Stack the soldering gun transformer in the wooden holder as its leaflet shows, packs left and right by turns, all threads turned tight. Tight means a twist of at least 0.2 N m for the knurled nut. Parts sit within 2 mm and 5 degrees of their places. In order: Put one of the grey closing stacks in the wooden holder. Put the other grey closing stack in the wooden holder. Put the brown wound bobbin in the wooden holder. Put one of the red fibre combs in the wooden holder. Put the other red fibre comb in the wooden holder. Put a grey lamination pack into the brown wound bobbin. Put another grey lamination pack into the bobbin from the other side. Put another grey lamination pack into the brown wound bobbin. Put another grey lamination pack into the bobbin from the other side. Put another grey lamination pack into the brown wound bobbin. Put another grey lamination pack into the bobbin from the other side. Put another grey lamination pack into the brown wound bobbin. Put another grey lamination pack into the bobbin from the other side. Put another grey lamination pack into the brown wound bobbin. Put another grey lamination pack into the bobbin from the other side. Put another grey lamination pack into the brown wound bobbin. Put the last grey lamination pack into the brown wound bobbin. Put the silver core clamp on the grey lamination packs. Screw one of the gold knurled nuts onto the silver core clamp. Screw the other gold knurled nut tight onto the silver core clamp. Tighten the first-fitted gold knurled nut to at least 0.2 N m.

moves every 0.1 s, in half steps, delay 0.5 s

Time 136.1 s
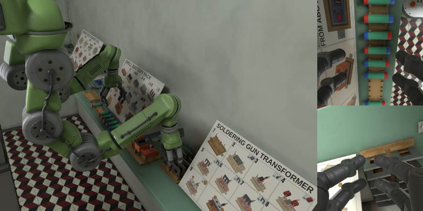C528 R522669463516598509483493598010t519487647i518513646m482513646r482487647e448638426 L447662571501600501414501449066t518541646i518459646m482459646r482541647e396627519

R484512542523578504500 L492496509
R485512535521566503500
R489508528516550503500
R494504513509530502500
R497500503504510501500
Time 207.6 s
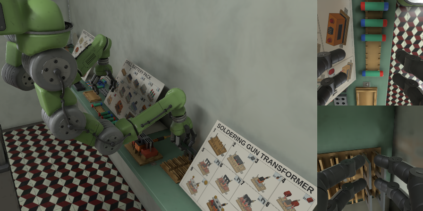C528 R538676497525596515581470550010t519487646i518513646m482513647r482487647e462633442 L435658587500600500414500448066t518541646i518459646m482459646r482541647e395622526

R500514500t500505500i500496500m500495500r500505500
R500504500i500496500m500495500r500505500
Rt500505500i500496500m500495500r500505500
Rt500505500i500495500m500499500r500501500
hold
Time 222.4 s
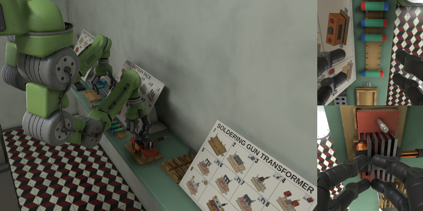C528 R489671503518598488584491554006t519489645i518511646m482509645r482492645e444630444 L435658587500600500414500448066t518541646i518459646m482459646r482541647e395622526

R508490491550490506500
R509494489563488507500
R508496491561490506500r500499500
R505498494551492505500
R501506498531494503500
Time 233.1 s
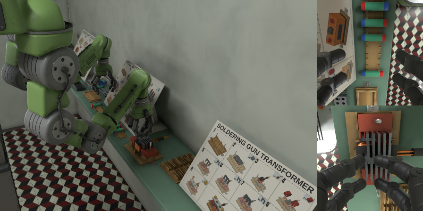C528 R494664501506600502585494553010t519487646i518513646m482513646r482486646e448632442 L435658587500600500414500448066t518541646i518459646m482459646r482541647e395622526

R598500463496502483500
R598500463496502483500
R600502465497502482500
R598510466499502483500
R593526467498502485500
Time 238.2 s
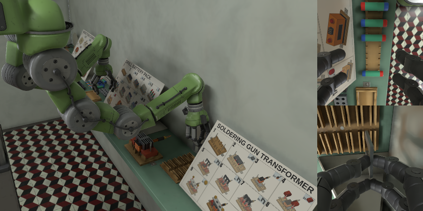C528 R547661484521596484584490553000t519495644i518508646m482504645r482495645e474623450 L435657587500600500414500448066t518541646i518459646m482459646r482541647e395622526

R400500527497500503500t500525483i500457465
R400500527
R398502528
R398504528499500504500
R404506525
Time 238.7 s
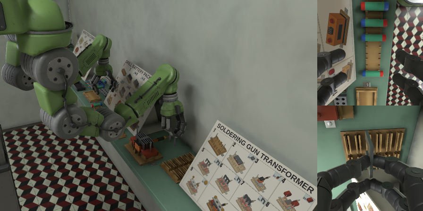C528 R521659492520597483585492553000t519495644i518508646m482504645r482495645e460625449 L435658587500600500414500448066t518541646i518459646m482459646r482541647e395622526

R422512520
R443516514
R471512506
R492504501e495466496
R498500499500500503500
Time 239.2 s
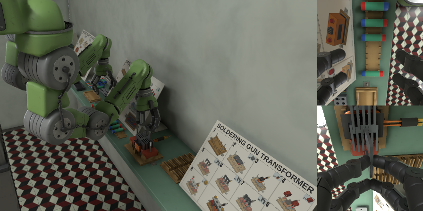C528 R494659500518597482585494553000t519495644i518508646m482504645r482495645e447623446 L435658587500600500414500448066t518541646i518459646m482459646r482541647e395622526

hold
R500498497
Rt499525484i500457464
hold
hold
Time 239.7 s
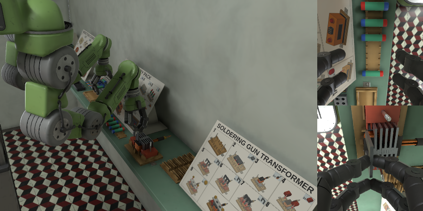C528 R486662502517597482585495553000t519495644i518508646m482504645r482495645e445623446 L435658587500600500414500448066t518541646i518459646m482459646r482541647e395622526

hold
R500500497
hold
hold
hold
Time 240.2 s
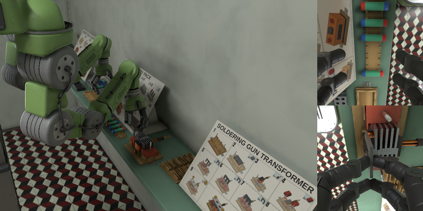C528 R486662502517597482585495553000t518495644i518508646m482504645r482495645e445623446 L435658587500600500414500448066t518541646i518459646m482459646r482541647e395622526

R497506495508500491500e489518482
R497514492514498483500
R500514494512498486500
R503508500507500492500
R504508501504500495500
R503510500503500497500t501524485i500456463
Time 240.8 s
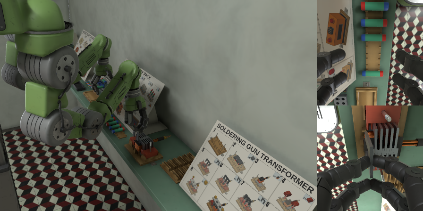C528 R487662502519597484585492553000t518495644i518508646m482504645r482495645e444625445 L435658587500600500414500448066t518541646i518459646m482459646r482541647e395622526

R501514498503500497500
R500516497501500498500
R500518494
R500520494
R501522493496500505500
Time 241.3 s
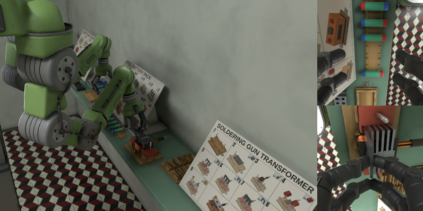C528 R487666502527596490583482553000t518495644i518508646m482504645r482495645e442631441 L435658587500600500414500448066t518541646i518459646m482459646r482541647e395622526

R502524491493500508500
R502522491t499527482i500458468
R502520489
hold
hold
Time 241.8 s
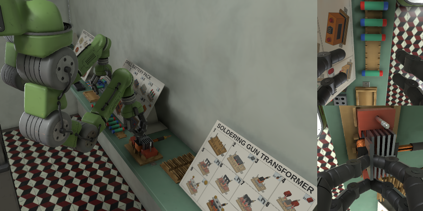C528 R487668503527596491583482553000t519495644i518508645m482504645r482495645e442632441 L434658587500600500414500448066t518541646i518459646m482459646r482541647e395622526

R501500496500500500500
hold
hold
hold
hold
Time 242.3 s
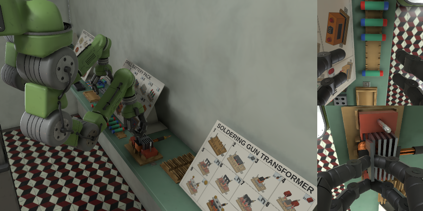C528 R487669503525596491583484553000t519496643i518509645m482504645r482495645e442632442 L434658587500600500414500448066t518541646i518459646m482459646r482541647e395622526

R498498499500500500500
Rm500461468r500538468
Rm500462468
Rm500463468r500537468
hold
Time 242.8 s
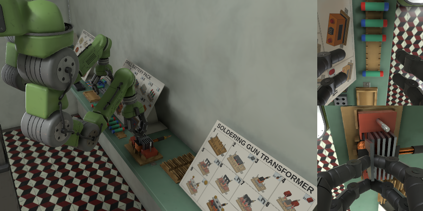C528 R487668503525597491583484553000t518496644i518508646m482504645r482495645e442632442 L435658587500600500414500448066t518541646i518459646m482459646r482541647e395622526

Rm500464468r500536469
R500498497m500465469r500535469
Rm500466470r500534470
R500500497t500524484i500461471m500470474r500530474
R500508494500500500500t500511494i500480490m500488491r500512491
R501518487497500500500t500499500i500500501m500507501r500493501
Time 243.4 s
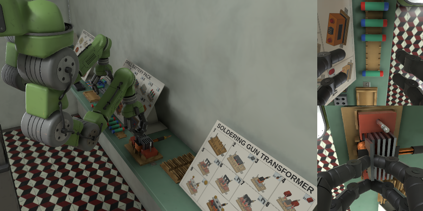C528 R487668504524597491583484553000t518496644i518508646m482504644r482495644e442632442 L435658587500600500414500448066t518541646i518459646m482459646r482541647e395622526

R502520486494500500500t500499500i500501500m500508502r500492502
Rt500498500i500501500m500508502r500492502
R502504494i500500499m500504501r500496501
Rm500500501r500499501
Rt500494503i500503500m500507503r500493503
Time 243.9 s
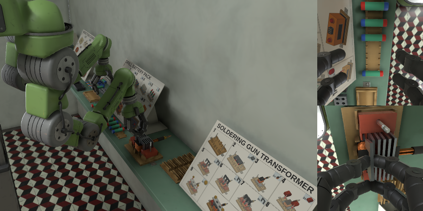C528 R487669503525597491583484553000t519495644i518510646m482506642r482494642e442632442 L434658587500600500414500448066t518541646i518459646m482459646r482541647e395622526

Rm500505503r500495503
Rt500495502m500502502r500498502
hold
Rm500501500r500500501
Rt500504498i500494498m500496498r500504498
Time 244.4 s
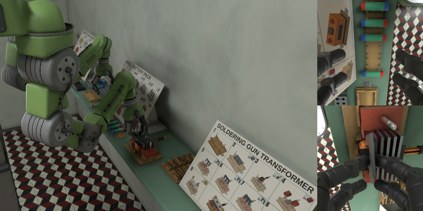C528 R487671502524596489583485553004t519492644i518511646m482514645r482486644e442633441 L435658587500600500414500448066t518541646i518459646m482459646r482541647e395622526

Rt499500500i500499500m500498500r500501500
Rt500502499i500497499m500497499r500503499
R496498502495500496500t500505498i500492497m500492497r500509497
R493496508487500491500t500511495i500485493m500485493r500516493
R491496513481500486500t500508496i500488494m500487495r500513494
R490496515478498483500t500506498i500491496m500494498r500506498
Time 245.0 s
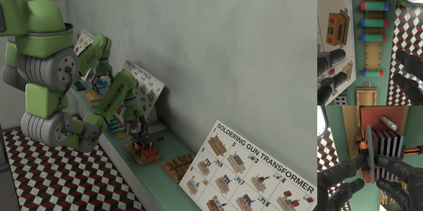C528 R487671502524596489583485553006t518489646i518511646m482515646r482485646e442633441 L435658587500600500414500448066t518541646i518459646m482459646r482541647e395622526

R490496515476498485500t500504499i500494498m500499500r500502500
R488496514478498486500t500502500i500497499m500501501r500500501
R489498512478498486500t500501500i500498499m500503501r500498501
R489500512478500486500t500500501i500499500m500504502r500497502
R493500508485500490500t500499501i500500501m500504502r500496502
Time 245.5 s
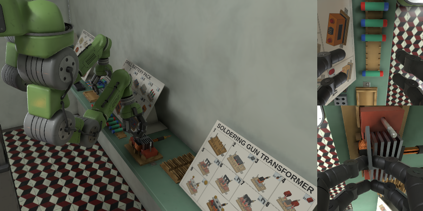C528 R486671504533591476582485556000t518492644i518507644m482506643r482494642e441630447 L435658587500600500414500448066t518541646i518459646m482459646r482541647e395622526

R497498503494500495500i500501500r500496501
Rt500508496i500488495m500490496r500509496
Rt500519489i500473484m500474485r500526485
R498500496t500529481i500462471m500463473r500537473
Ri500463471
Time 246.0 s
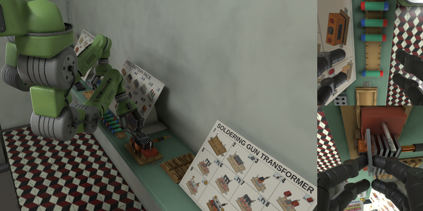C528 R484670508544580460579486559002t518490646i518509645m482510645r482491645e440624457 L435658587500600500414500448066t518541646i518459646m482459646r482541647e395622526

Rt500528481i500462471m500466475r500534475
Rt501528482
hold
R500498497
hold
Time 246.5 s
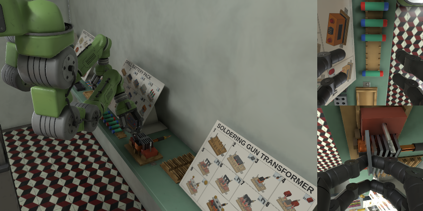C528 R484670508545580459579486559000t518493644i518506644m482505642r482496642e440624458 L435658587500600500414500448066t518541646i518459646m482459646r482541647e395622526

hold
hold
R500498497502500501500
R501496496506500502500
R502496491512498505500
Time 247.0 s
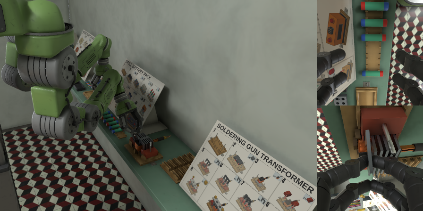C528 R484670508545580459579486559000t519493644i518506644m482505642r482496642e440624458 L435658587500600500414500448066t518541646i518459646m482459646r482541647e395622526

R504498490518498507500
R505498488519498509500
R506500487519498509500
R506502487519496509500
R506502490520496507500
R506502490520498507500
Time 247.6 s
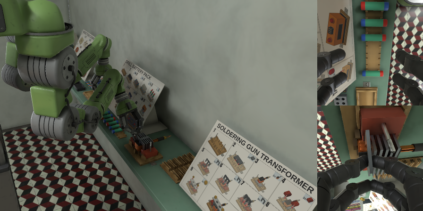C528 R484670507543583464579485559000t519493644i518506644m482505642r482496642e440627453 L435658587500600500414500448066t518541646i518459646m482459646r482541647e395622526

R505500488518498507500
R502500491512498505500
hold
hold
hold
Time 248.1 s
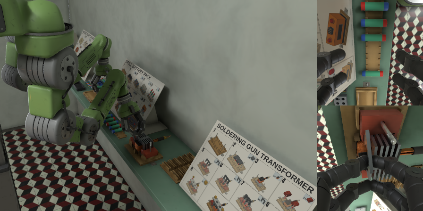C528 R486670505536591482579480558000t519493644i518506644m482505642r482496642e440633444 L435658587500600500414500448066t518541646i518459646m482459646r482541647e395622526

R500498497503502503500
R502498494509502508500
R504498490514502512500
R504498490517502514500t499527482i501461470
R506498490518502513500
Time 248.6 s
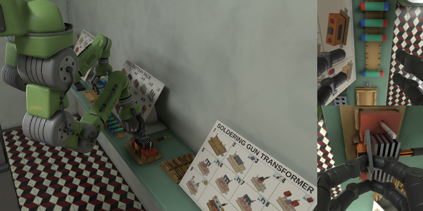C528 R486671504533594488579479557000t519493644i518507644m482505642r482496642e440634442 L435658587500600500414500448066t518541646i518459646m482459646r482541647e395622526

R506500490518502513500
R505500491515502513500
R504502490515502513500
R504502493515502510500
R504504493511502509500
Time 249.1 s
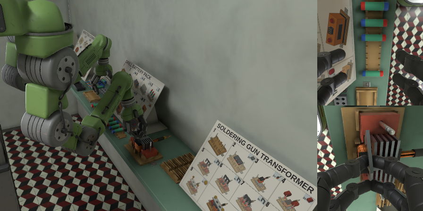C528 R487671503524597498582481554000t518493644i518507644m482505642r482496642e441636438 L435658587500600500414500448066t518541646i518459646m482459646r482541647e395622526

R502502494506500505500
R501504496505500504500
hold
R500500497
hold
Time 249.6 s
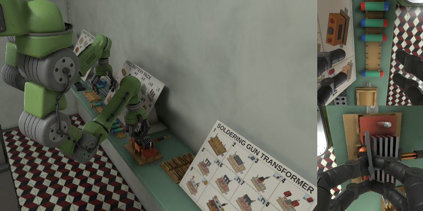C528 R488671502513599511585483550000t518493644i518507644m482505642r482496642e442638434 L435658587500600500414500448066t518541646i518459646m482459646r482541647e395622526

hold
Rt501526484i501462472m500468477r500532477
Rt500513494i500480489m500483491r500517491
Rt499500500i500499500m500499500r500501500
Rt500499500i500501500m500501500r500499500
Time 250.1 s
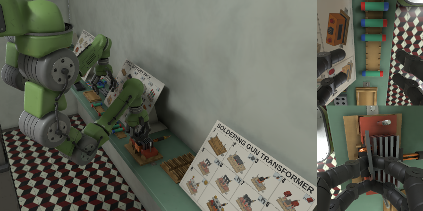C528 R488672501510599513585484549000t518493644i518507644m482505642r482496642e442639433 L435658587500600500414500448066t518541646i518459646m482459646r482541647e395622526

Rt500499499i500501499m500501499r500499499
Rt500499499i500501499m500501499r500499499
Rt500498500i500502500m500502500r500498500
Rt500496500i500503500r500498500
Rt500497500r500498500
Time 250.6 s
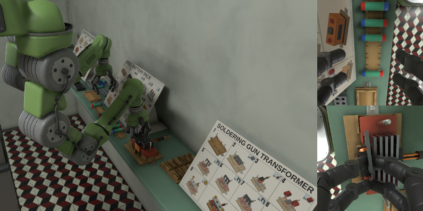C528 R488672501510599513585484549001t517491645i518509645m482507643r482494643e442639433 L435658587500600500414500448066t518541646i518459646m482459646r482541647e395622526

Rt500496501i500505501m500505502r500495502
Rt501496502i500505502m500507503r500493503
Ri500505502m500507503r500493503
Rt501497501i500503501m500505502r500495502
Ri500502500r500497501
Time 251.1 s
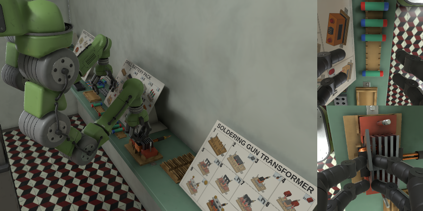C528 R488672501510599513585484549008t518487645i518512645m482509643r482491643e442639433 L435658587500600500414500448066t518541646i518459646m482459646r482541647e395622526

hold
R498498499498500499500m500501500
R495496503485500493500
R491494511472500486500
R490494515465500480500
R488492516460498479500r500499500
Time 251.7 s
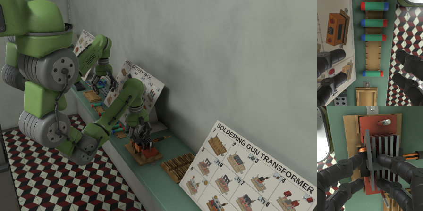C528 R488672501510599513586484549019t519482647i518517646m482517646r482483646e442639433 L435658587500600500414500448066t518541646i518459646m482459646r482541647e395622526

R487490515462498480500
R491490513468500482500
R495494506481500489500
hold
hold
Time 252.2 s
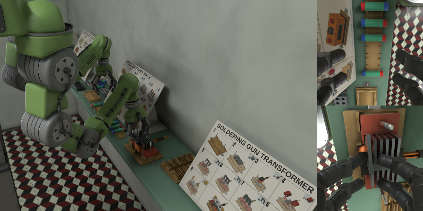C528 R487671503522597492584486553019t519482647i518518646m482518646r482483646e442633443 L435658587500600500414500448066t518541646i518459646m482459646r482541647e395622526

hold
hold
hold
R500500497
hold
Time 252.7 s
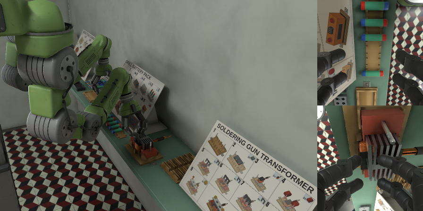C528 R485670505532591474582488556019t519482647i518518646m482518646r482482646e442629450 L435658587500600500414500448066t518541646i518459646m482459646r482541647e395622526

hold
R500500497
hold
hold
R500500497t500505500i500496500m500496500r500504500
R500502497501500498500
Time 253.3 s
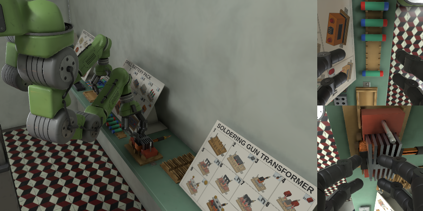C528 R485670505532591474582488556019t519482647i518518646m482518646r482482646e442629449 L435658587500600500414500448066t518541646i518459646m482459646r482541647e395622526

Rt500505500i500496500m500496500r500504500
Rt500505500i500495500m500496500r500504500
Rt500505500m500496500r500504500
Rt500505500i500495500m500496500r500504500
Rt500505500i500495500m500496500r500505500
Rt500504500i500495500m500496500
Rt500500499i500500499m500495500r500505500
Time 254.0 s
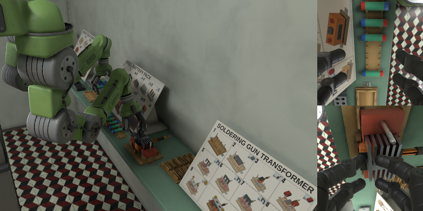C528 R486670505532591474582487556009t519488647i518513646m482513646r482486646e442629449 L435658587500600500414500448066t518541646i518459646m482459646r482541647e395622526

Rt500502499i500497499m500498500r500502500
Rt500515493i500480490m500484491r500517491
Rt500526485i500464478m500468478r500532478
Rt500533476i500455464m500459466r500541466
R498496496t500532477m500461468r500540468
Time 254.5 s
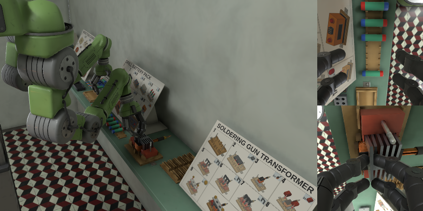C528 R486670505532591474582487556001t519492647i518510647m482507647r482492647e442629449 L435658587500600500414500448066t518541646i518459646m482459646r482541647e395622526

R498494493503498500500t500531478i500456465
R501494493510498504500r500539469e499502483
R504496490516500509500m500461469
R505500488518502510500
R505502488518500510500
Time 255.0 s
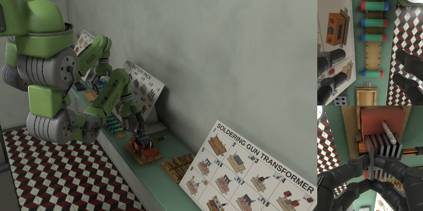C528 R485670505532591474582487556000t519496646i518509646m482505645r482495645e442629449 L435658587500600500414500448066t518541646i518459646m482459646r482541647e395622526

R505504488516500512500
R505504491515500510500
R504504493512500508500
R502504494510500506500
R501502496506502505500
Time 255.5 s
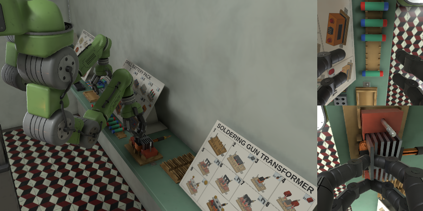C528 R486670503526596487583485555000t519496646i518509646m482505645r482495645e442632443 L435658587500600500414500448066t518541646i518459646m482459646r482541647e395622526

hold
hold
hold
R497500497t500524486i500464476m500469479r500531479
Rt500509496i500486494m500488494r500512494
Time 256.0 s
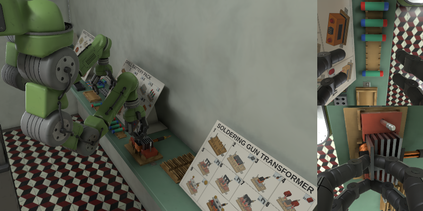C528 R487672502518598497584486553000t519496646i518509646m482505645r482495645e442635439 L435658587500600500414500448066t518541646i518459646m482459646r482541647e395622526

Rt500499500i500500501m500500501r500500501
Ri500501500m500501500r500499500
Rt500499499i500501499m500501499r500499499
Rt500499499i500502499m500501499r500499499
Rt500494500i500505500m500505500r500495500
Rt500492500i500505500m500506501r500494501
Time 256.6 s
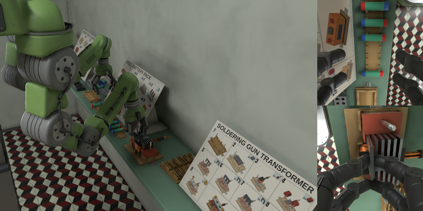C528 R487672502518598496584487552000t519494646i518509647m482505645r482495645e442635439 L435658587500600500414500448066t518541646i518459646m482459646r482541647e395622526

Rt500494500i500503500m500506501r500494501
Rt500498500
hold
R501496496500498500500t500497501i500503500m500505501r500496501
R508478491499490502500t500491501i500508500m500510501r500490501
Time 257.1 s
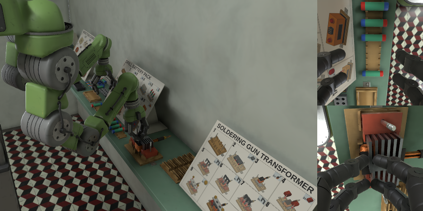C528 R487672502518598496584486552008t519489646i518514647m482509645r482490645e442635439 L435658587500600500414500448066t518541646i518459646m482459646r482541647e395622526

R517460480499480502500t500486500i500514500m500515500r500485500
R542462457495460503500t500483500i500517500m500517500r500482500
R564476436489438506500t500484500i500517500m500517500r500483500
R574490424488426505500
R575496422488424505500
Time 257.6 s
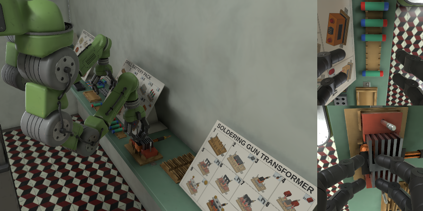C528 R487671502518598496583487554017t519484647i518517647m482516646r482484647e443634439 L435658587500600500414500448066t518541646i518459646m482459646r482541647e395622526

R575498422489424506500
R573498423490424505500
R568498419490422505500
R564498415490420505500
R558500410490420505500
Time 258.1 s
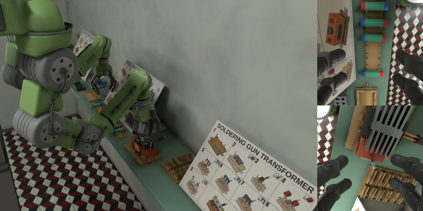C528 R502665488515599498547495588060t519462647i518538647m482538647r482462647e446629434 L435658587500600500414500448066t518541646i518459646m482459646r482541647e395622526

R552500407492420503500
R546498405493420505500
R542498404493422505500
R539498401495422503500
R536498401495420503500
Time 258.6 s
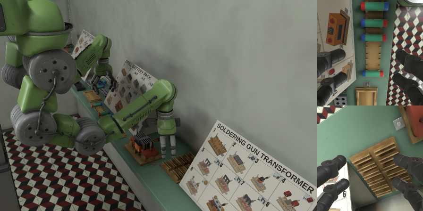C528 R521664466510599499477504597062t519461647i518539647m482539647r482461647e451624429 L435658587500600500414500448066t518541646i518459646m482459646r482541647e395622526

R536498401495420503500
R536500401495422503500
R536500401496422505500
R534504400497422503500
R534516403497424503500
